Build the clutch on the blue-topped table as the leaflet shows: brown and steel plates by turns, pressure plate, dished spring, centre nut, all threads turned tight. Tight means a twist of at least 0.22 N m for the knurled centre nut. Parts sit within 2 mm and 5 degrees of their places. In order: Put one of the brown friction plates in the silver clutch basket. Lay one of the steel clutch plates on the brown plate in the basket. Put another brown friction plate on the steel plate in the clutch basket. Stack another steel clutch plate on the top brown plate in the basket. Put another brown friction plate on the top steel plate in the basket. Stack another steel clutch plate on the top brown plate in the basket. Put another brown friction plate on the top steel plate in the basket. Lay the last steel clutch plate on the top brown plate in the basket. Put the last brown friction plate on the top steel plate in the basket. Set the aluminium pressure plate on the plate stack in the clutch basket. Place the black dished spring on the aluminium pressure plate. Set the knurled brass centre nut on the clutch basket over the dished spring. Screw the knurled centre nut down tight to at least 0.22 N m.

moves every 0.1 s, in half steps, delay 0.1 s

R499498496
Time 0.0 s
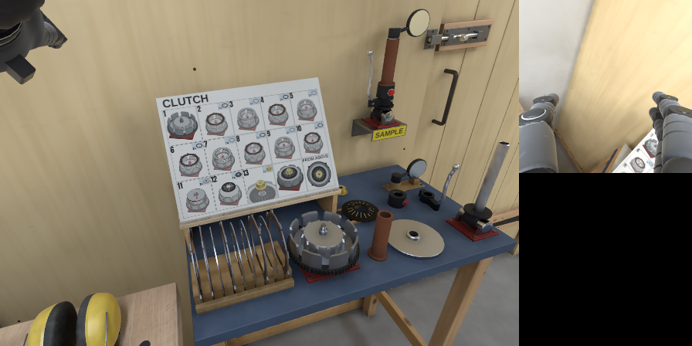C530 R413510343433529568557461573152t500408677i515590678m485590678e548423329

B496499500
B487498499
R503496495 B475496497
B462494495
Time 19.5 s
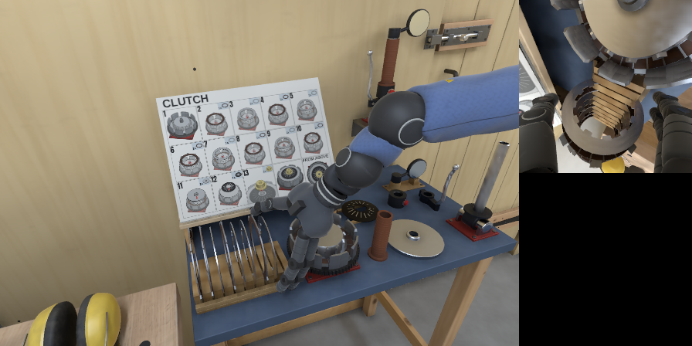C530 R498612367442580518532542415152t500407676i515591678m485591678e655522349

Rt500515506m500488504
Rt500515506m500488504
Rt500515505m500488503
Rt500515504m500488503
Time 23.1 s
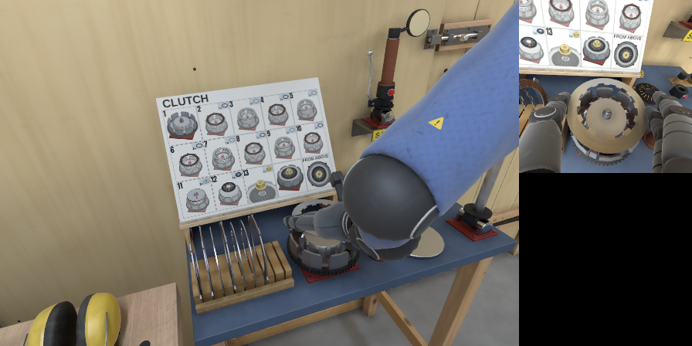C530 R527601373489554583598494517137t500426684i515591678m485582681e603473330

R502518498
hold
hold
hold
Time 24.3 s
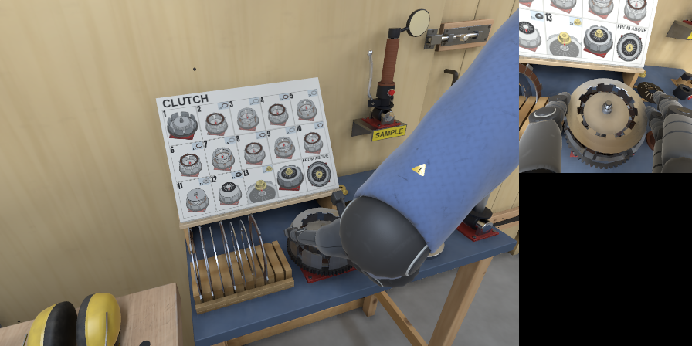C530 R527607373488551585598492519137t500426684i515591678m485582681e597477330

Rt500499500i500501500m500501500
R498500498t500498500i500502499m500502500
Rt500497499i500504498m500503499
Rt500495498m500504498
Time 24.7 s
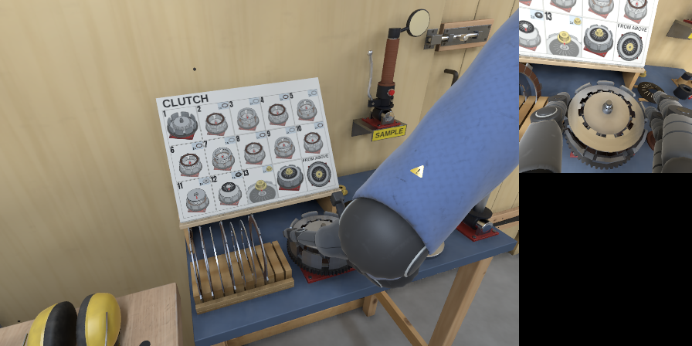C530 R527608373488551585598492519141t500424684i515592678m485584681e597477330

Rt500488495m500507497
Rt500486494i500501499m500507497
Rt500487494m500506497
Rt500491496m500504498
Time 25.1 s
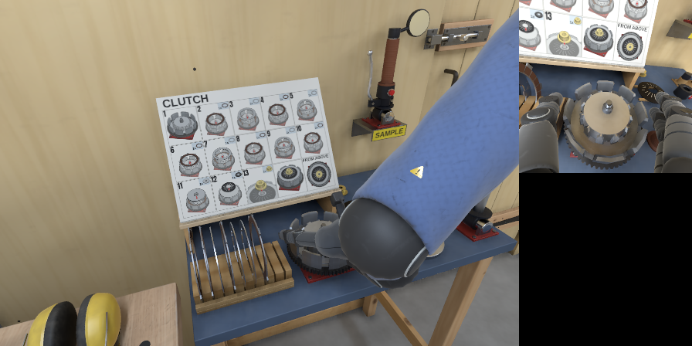C530 R527608373488551585598492519152t500411678i515595676m485591678e597477330

Rt500495497
Rt500497498m500502499
R500494498t500503501i500496502m500497502
R498480498t500506503i500498501m500498501
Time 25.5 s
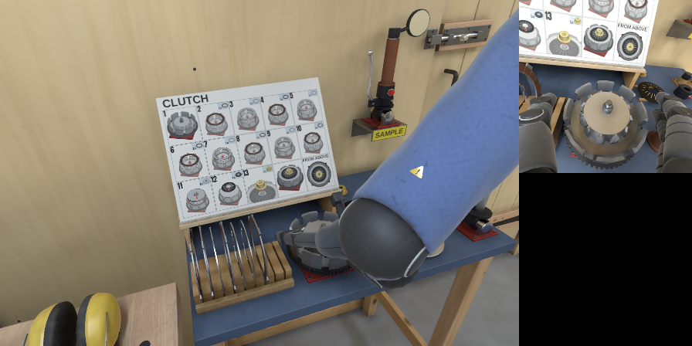C530 R527607373488551585598492519152t500405675i515594676m485594676e597477330

R497466497500502502500t500510504i500495502m500495502
R487452495488512509500t500501500i500499500m500498500
R475448492471522520500t500504501i500496502m500495502
R463458492456534533500t500496499i500500501m500501501
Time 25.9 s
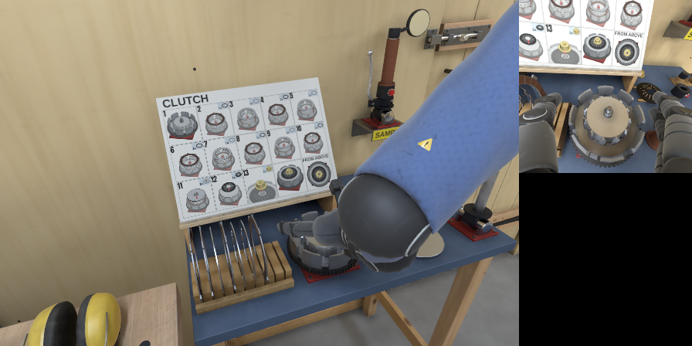C530 R526601373490555583599497514152t500411678i515591677m485590678e600473329

R455472492446542541500m500501500e577508522
R448480492439546543500t500496499e576524528
R448480492436546545500e575538531
R450482493436546545500
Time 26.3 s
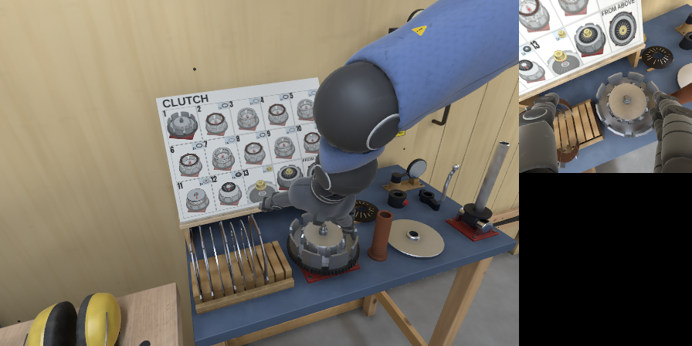C530 R517596371493581559595523479152t500408677i515591678m485590678e614473333

R450482493436548545500
R448482492438546545500
R447484490438546545500
R445486489438546545500
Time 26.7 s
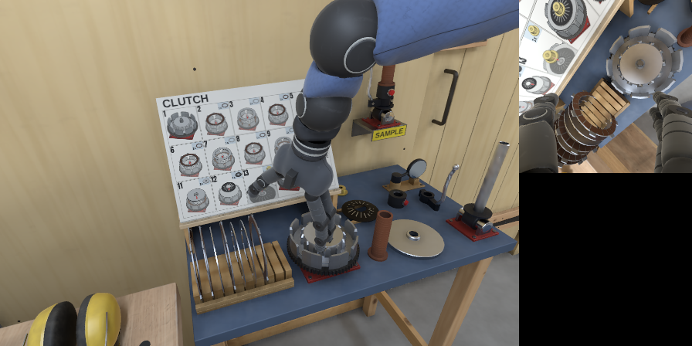C530 R506593368479595523572531437152t500408677i515591678m485590678e628484340

R445488489440546546500
R451496491446542541500e559604528
R461508491453534534500
R475522494472520522500
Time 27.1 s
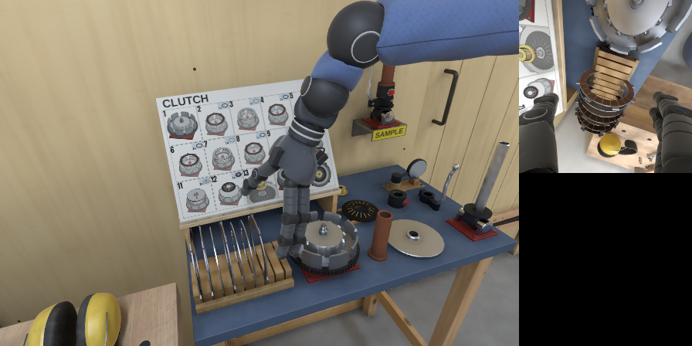C530 R495591366456590495540515409152t500408677i515591678m485590678e639503346

R489532495
R497524495
hold
hold
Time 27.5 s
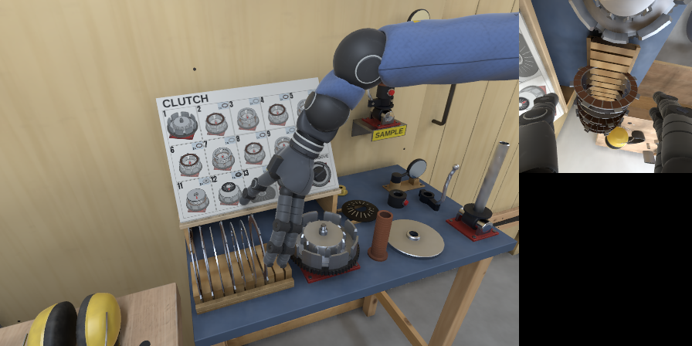C530 R493596365450586491533510406152t500408677i515591678m485590678e643513348

hold
R498516500
R498534500
R498554500
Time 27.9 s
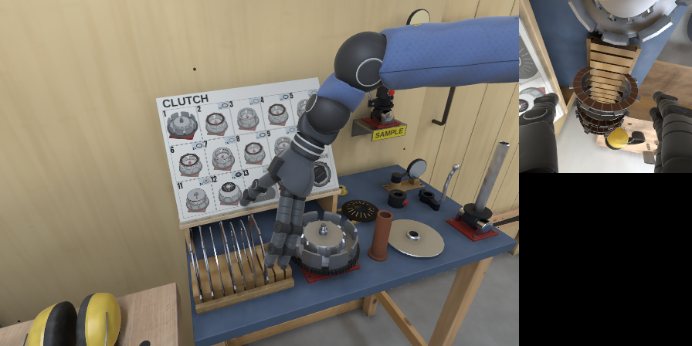C530 R493598366449586491534510406152t500408677i515591678m485590678e643514349

R500560502500502502500
R500552502
R500536500e502520502
R498514498500500500500e496508501
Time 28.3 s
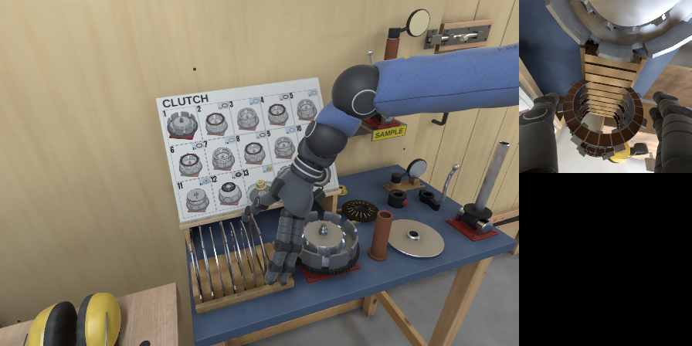C530 R493610367449585491533509406152t500408677i515591678m485590678e643521350

hold
hold
hold
Rt500493496m500499499
Rt500501500m500488504
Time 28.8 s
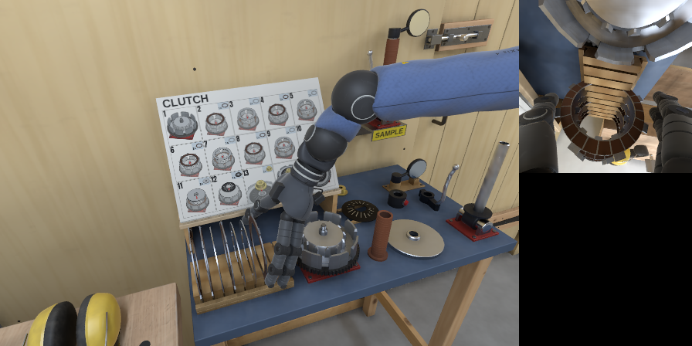C530 R493611366449585490533509406152t500407677i515591678m485590678e643522350

Rt500515506m500488504
Rt500515507m500488504
Rt500515506m500488503
Rt500515505m500487503
